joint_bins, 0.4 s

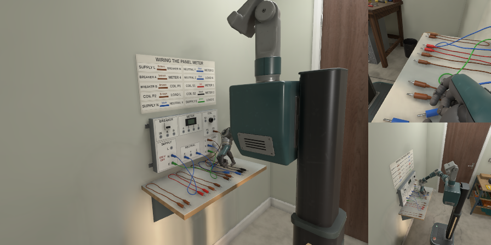R joints 81 59 -118 76 -37 73 101, 406 -277 33, -51 7 -86, 13 99 1, 12, tips 17 28 107, 17 66 108, 6 43 74, -10 40 66, -21 39 60. Torso joints 720. Base. Camera -235 580 474, 76 -63 -15, -64 -76 -6

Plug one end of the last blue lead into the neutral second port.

127 125 130 131 121 123 117 17 129 132 127 129 124 126 128 128 126 128 128 126 128 128 127 128 128 128 128
